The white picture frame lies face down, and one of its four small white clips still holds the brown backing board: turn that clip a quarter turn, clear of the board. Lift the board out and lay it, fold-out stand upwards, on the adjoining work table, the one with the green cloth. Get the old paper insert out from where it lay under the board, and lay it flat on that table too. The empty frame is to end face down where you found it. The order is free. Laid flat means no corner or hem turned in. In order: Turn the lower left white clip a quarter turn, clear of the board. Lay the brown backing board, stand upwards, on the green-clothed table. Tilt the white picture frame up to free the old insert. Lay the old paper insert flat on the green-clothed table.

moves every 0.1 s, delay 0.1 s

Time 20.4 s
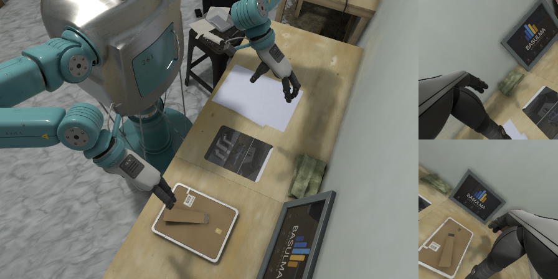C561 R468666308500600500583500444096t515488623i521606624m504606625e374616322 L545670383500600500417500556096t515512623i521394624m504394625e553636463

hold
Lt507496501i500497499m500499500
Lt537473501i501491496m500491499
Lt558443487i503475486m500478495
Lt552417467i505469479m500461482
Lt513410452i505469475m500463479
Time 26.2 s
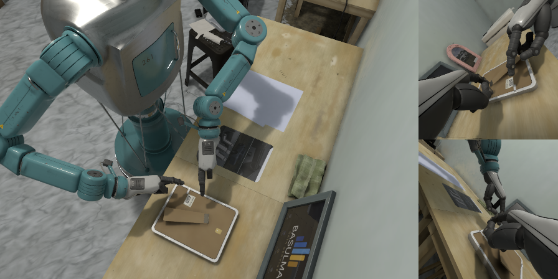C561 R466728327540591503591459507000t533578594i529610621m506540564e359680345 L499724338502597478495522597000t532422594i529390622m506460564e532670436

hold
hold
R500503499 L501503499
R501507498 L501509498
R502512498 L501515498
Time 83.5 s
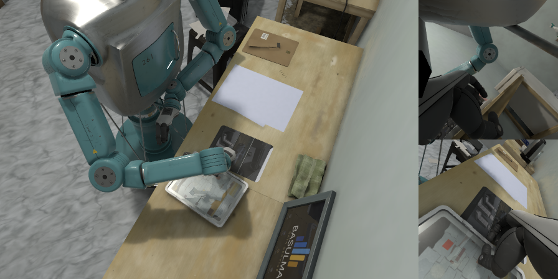C561 R511736348490598486557517580000t517537606i518560608m506543574e435690328 L459738373491561421507579561021t517478607i517428607m506457575e512710478

Rt500502500
Rt500502500
hold
Rt500502500
Rt500503501
hold
Rt500498500i500499499
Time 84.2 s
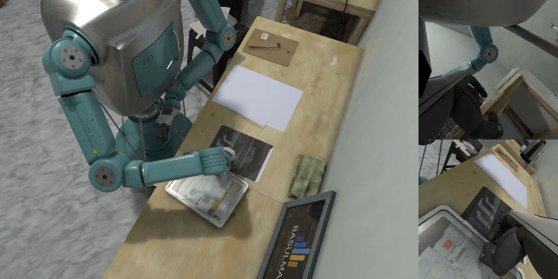C561 R511735348490598486557517580000t517540606i518560608m506543574e435690328 L459738373491561421507579561021t517478607i517428607m506457575e512710478

Rt501500498i501496498m500500499
Rm500500497
Rt501502499
Ri500497499m500500497
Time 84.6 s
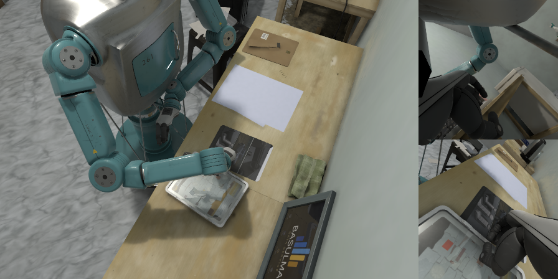C561 R511736348490598486557517580000t518539605i519558607m506543572e435690328 L459738373491561421507579561021t517478607i517428607m506457575e512710478

Rm500500497
Rm500500497
hold
hold
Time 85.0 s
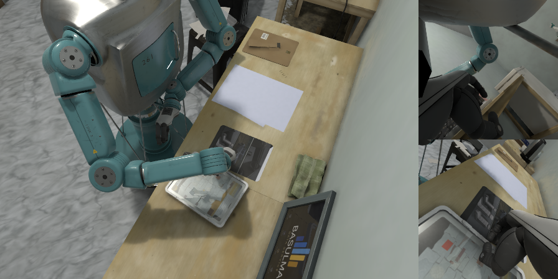C561 R511736348490598486557517580000t518539605i518558607m506543568e435690328 L459738373491561421507579561021t517478607i517428607m506457575e512710478

R500498499501500499500
R500494499503500498500
R499492498504500497500t500503499m500501499
R497492496504500497500t500504498i501496498
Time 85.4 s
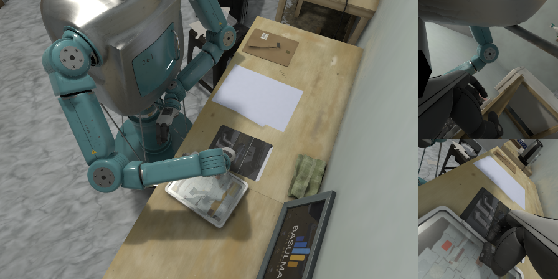C561 R511734348492599489557513581000t518539606i518558607m506543568e433690328 L459738373491561421507579561021t517478607i517428607m506457575e512710478

R492495488503500498500m500501498
R487498478t500505498i501495498
R483499469t501506497i501494497m500500498
R480500464m500500498
